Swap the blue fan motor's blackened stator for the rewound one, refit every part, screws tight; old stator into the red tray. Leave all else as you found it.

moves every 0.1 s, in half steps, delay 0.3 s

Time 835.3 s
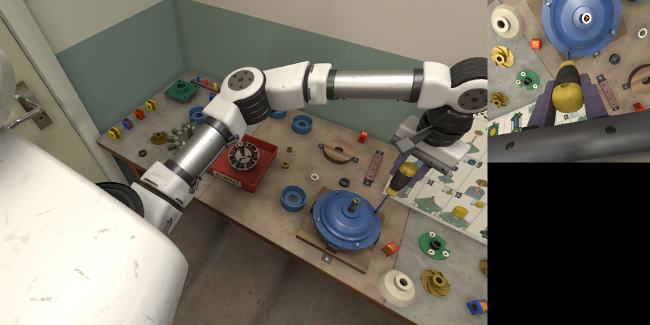C551 R584626335500600500452500588030e500592362

hold
hold
R500502502
R500494502500492502500
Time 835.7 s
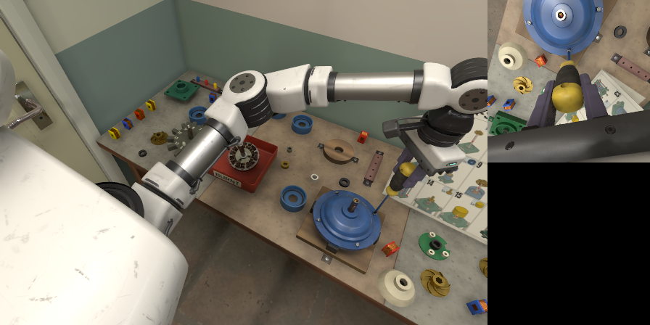C551 R584626335500600500483500598030e501593362

R500492502500452500500
R500492502502410500500
R498496504502386500500
R500498504500382500500
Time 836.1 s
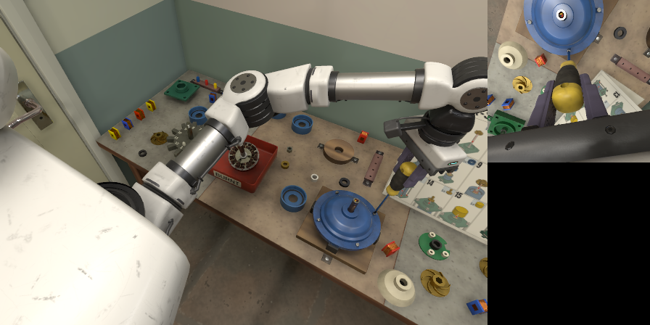C551 R584625335500600500461500592030e501592361

R498500502500382500500
R498500502502380500500
R496498502502380500500
R496500502502380500500
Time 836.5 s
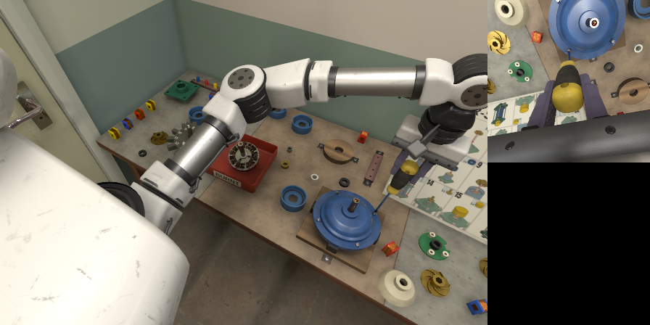C551 R584625336500600500405500533030e500589361

R496500500500380500500
R498500500500380500500
R496498500502382500500
R498498498502382500500
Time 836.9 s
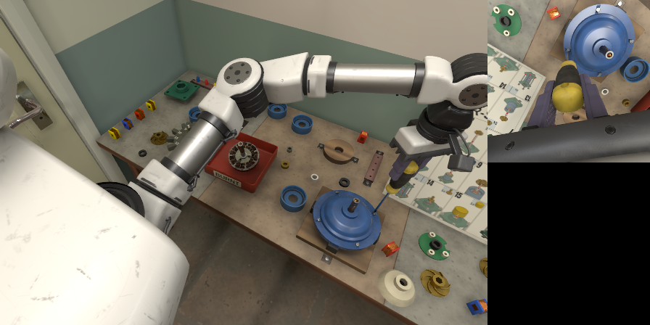C551 R583625336500600499414500449030e498585361

R498500496502380500500
R498500498502380500500e496492498
R498500498502380500500
R498500498500380500500e498496500
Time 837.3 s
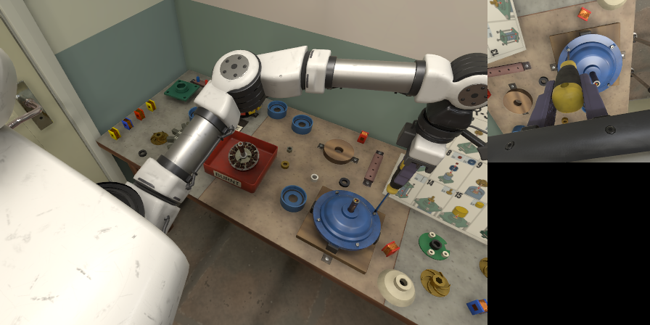C551 R583625336500600500471500404030e496581359

R500498496502380500500e502502500
R502500496502382500500
R502500496502382500500e504504500
R502500498500380500500e504506500
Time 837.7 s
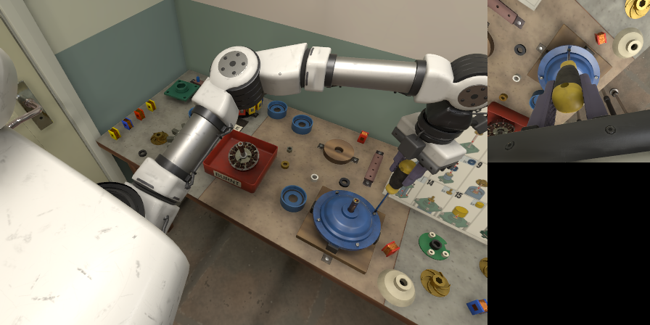C551 R582625335500600500554500416030e496580359

R502502498500380500500
R502502500502388500500e504502498
R502506498502428500500
R500516498500478500500
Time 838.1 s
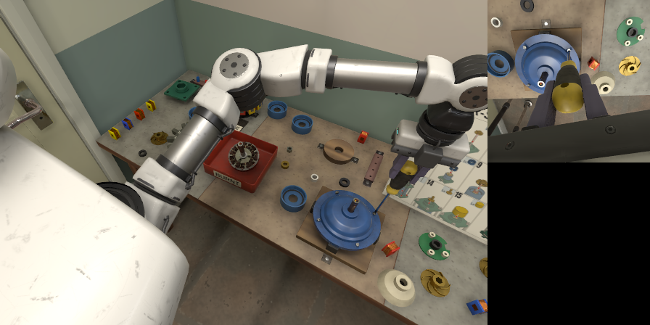C551 R583625335500600499599500485030e496580359

R500514500500542500500
R498508502498592500500
R498508504498616502500e505532512
R498508504498620502500e503526510
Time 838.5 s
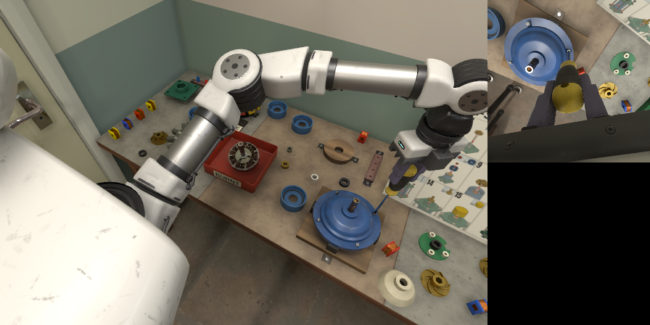C551 R583626334500600500600500496030e497582360

R498508504498622500500e502516506
R498508504498622500500
R500508504498622502500
R500508504498622502500
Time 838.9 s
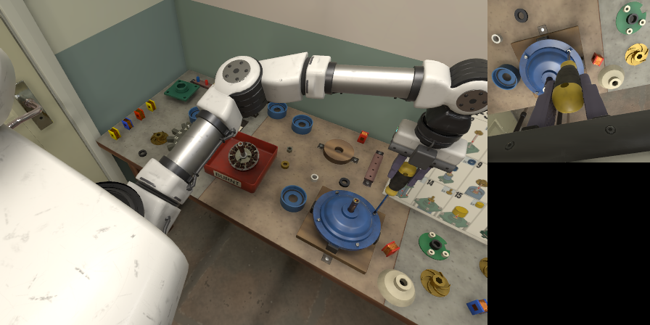C551 R583626335500600500571500429030e497586361

R500508504498622502500
R500508504498622500500
R502508504498622502500
R502508502498622502500e504508500
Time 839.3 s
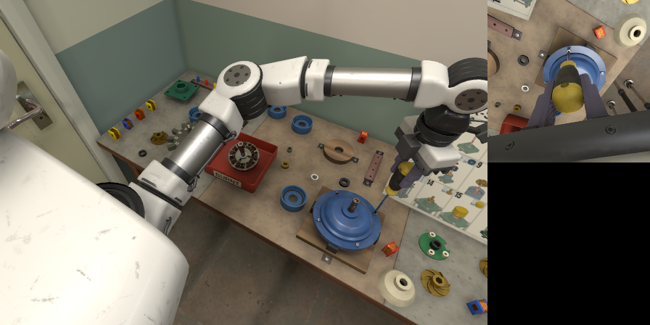C551 R583626335501600500493500400030e498589362

R504508502498620502500e502498498
R502508502498622502500
R504508500498622502500
R504508500498622502500e506510498
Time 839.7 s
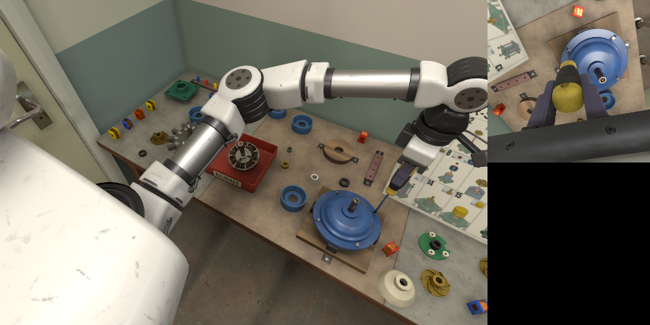C551 R583626336501600500414500449030e499591362

R502508500498622500500e500494498
R502508498498622500500e498498500
R502508498500622500500
R502508498500622502500
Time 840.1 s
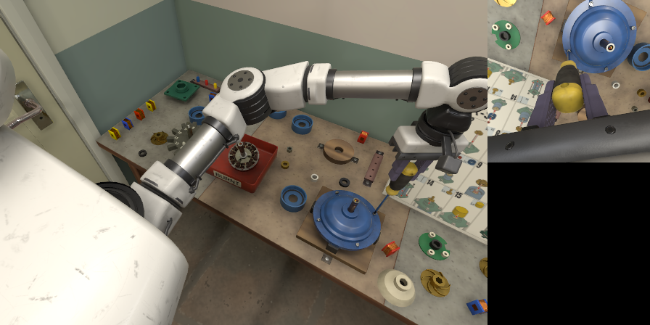C551 R584626336501600500405501531030e500591362

R502508498498622502500e500498498
R500508498498614502500e498492498
R500508498498574500500
R500508500
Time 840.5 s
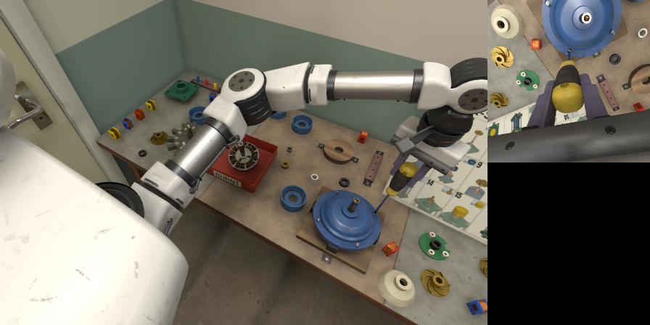C551 R584626335500600500452500588030e500591361

hold
R500508500500502502500
hold
hold
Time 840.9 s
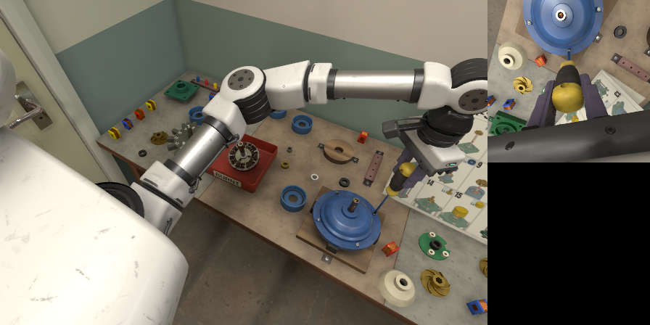C551 R584626335500600500482500598030e500591361

R500500502
R502494502498492500500
R502492504500454500500
R500492504502410500500
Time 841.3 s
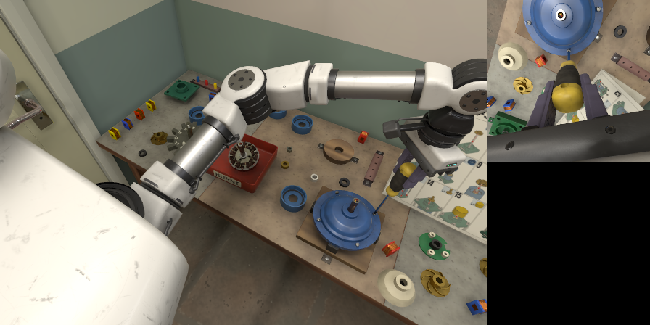C551 R584626335500600500482500598030e500591361

R498496504502386500500
R498498504500380500500
R498500504500380500500
R498500502500382500500
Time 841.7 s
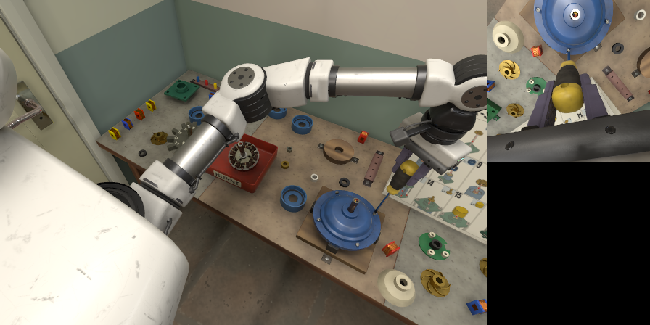C551 R584625336500600500435500576030e499588361

R496500502502382500500
R496500502502380500500
R496498500502380500500
R496498498500380500500
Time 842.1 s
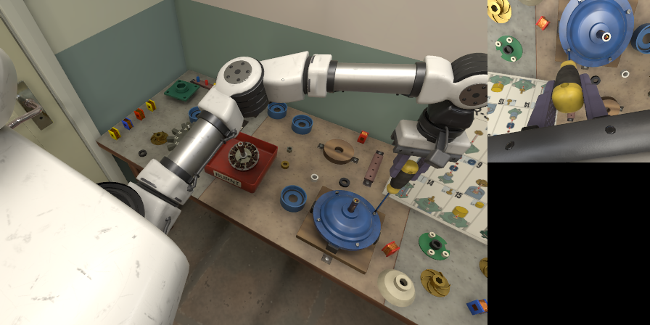C551 R583625336500600500400500490030e498584360

R496500500500380500500e496490500
R496500500500380500500
R498500498502382500500e498498500
R498498496502382500500e502504500
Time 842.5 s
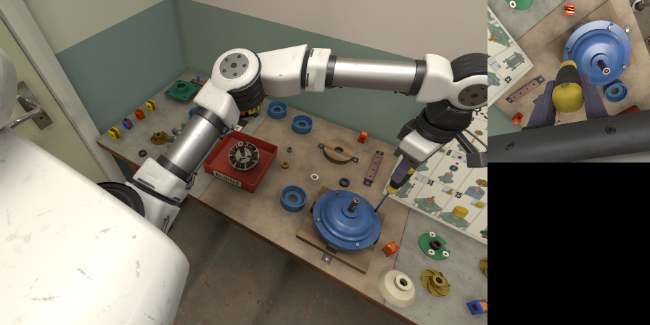C551 R583625336500600499442500418030e496581360

R498500494502380500500
R498500496502380500500e502502500
R500500496500380500500
R502500496500380500500e502498498
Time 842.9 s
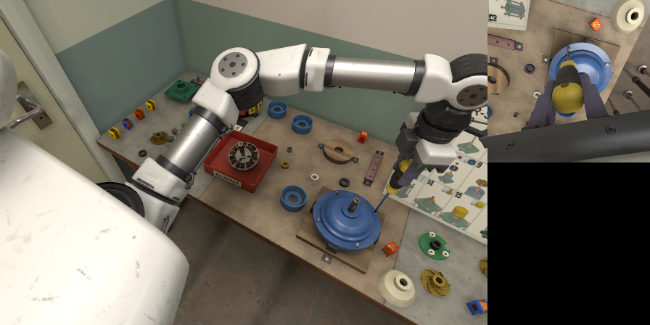C551 R582625336500600500513500401030e496580359

R502498498502380500500e504502498
R502500496502380500500
R504502498500380500500e506504498
R504502500500388500500e506506500
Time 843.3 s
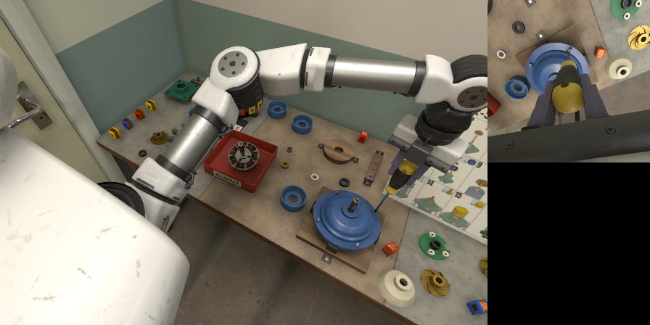C551 R583625335500600500584500445030e496580359

R502510500500428502500
R500514500500480502500
R498512500500542500500
R496508500500590500500
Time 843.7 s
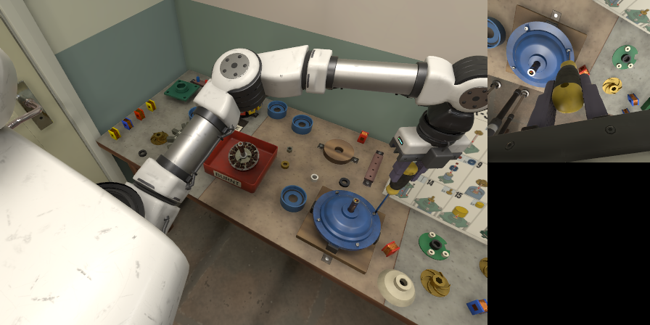C551 R583626335500600500599500515030e497581359

R496508502498616500500
R498508504498622502500
R498508504498622502500
R498508504498622502500e502516506
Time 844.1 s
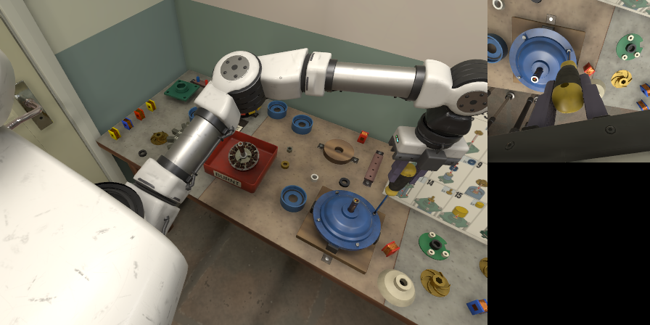C551 R583626335501600500590500455030e497583360

R498508506498622502500
R500508506498622502500
R500508506498622502500
R500508504498622502500
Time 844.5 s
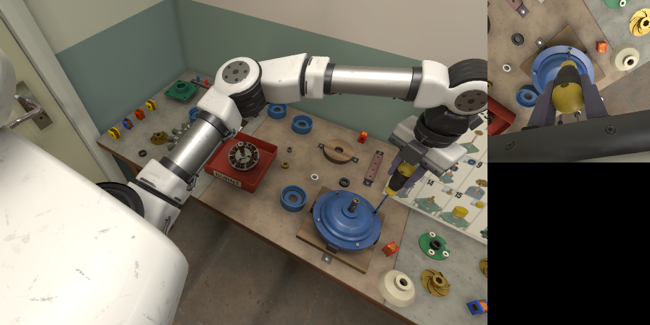C551 R582626335501600500535500406030e497587362

R502508504498622502500
R502508504500622502500
R502508504500622502500e500504500
R502508502500622500500e502496498
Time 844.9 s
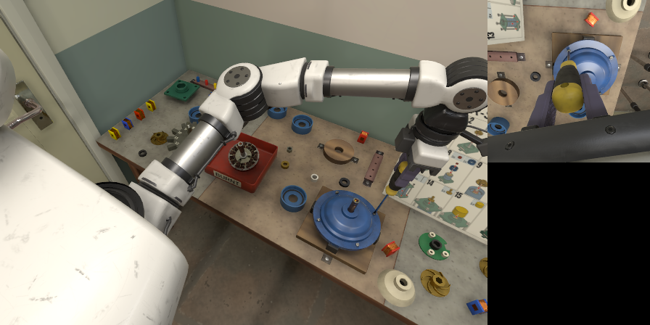C551 R583626336501600500443500418030e499591362

R504508502500622502500
R504508500500622502500
R504508500500622502500e504508498
R502508500500622500500e500494498
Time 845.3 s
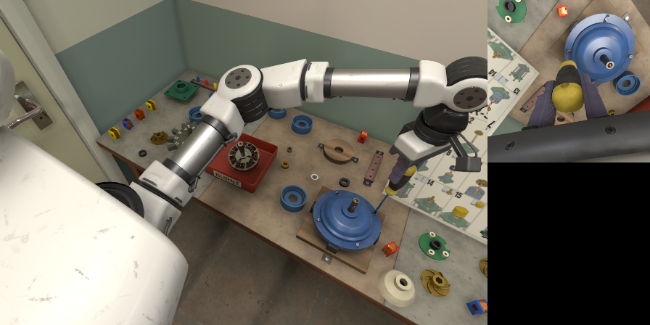C551 R583626336501600499402501479030e499591362

R502508500498622500500e500500500
R502508498500620500500e504508500
R502510498500622500500
R502510498500614500500
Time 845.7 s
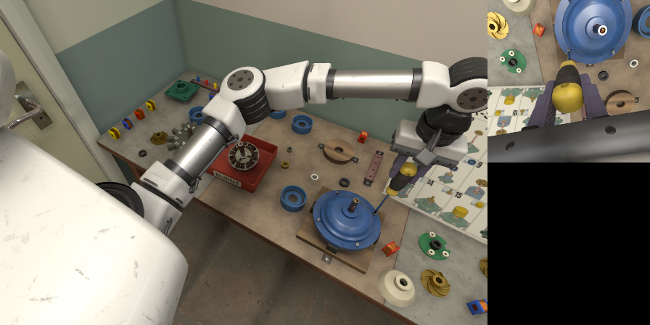C551 R584626336500600499427501568030e500591362

R502510500500574500500
R502510500500530500500
hold
R502508502500502500500
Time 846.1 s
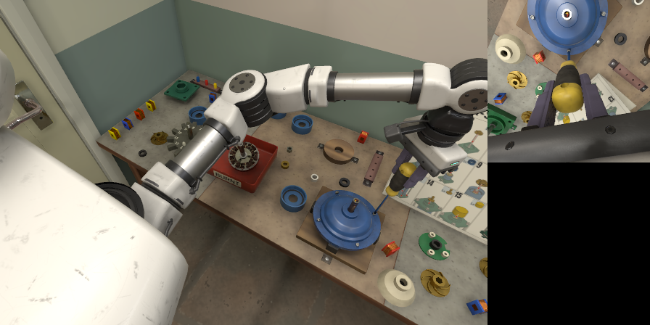C551 R584626335500600500480500598030e501593362

hold
hold
R500502500
R500494500500494500500
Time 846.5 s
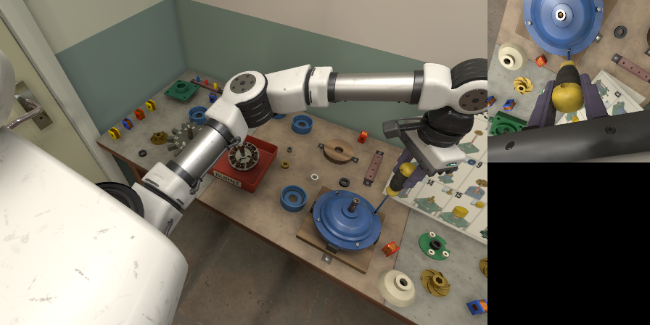C551 R584626335500600499482500598030e501593361

R498492500500454500500
R498492502502410500500
R498496504502386500500
R500498504502380500500
R498500502500380500500
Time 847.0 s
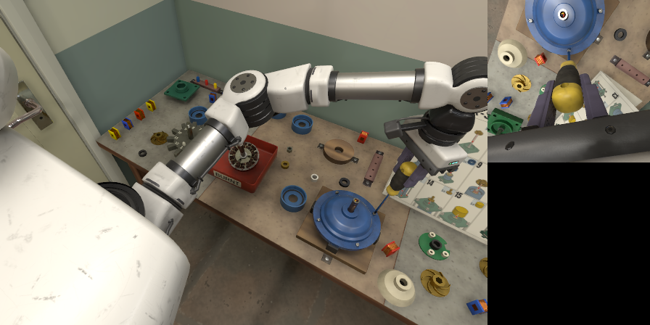C551 R584625335500600499462500592030e501592361

R498500502500380500500
R498500502500382500500
R498500502502382500500
R498500500502380500500
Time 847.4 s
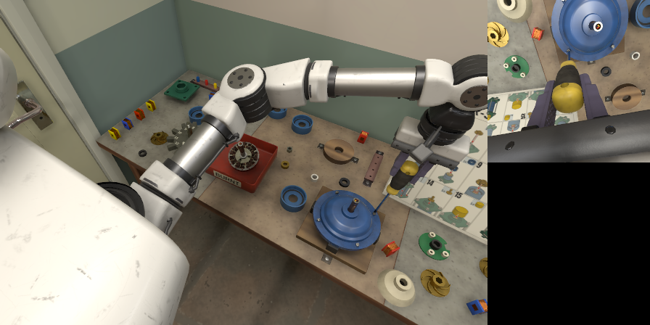C551 R584625336500600499402500522030e499588361

R496498498502380500500
R496498498500380500500
R498498500500380500500
R498500498500380500500
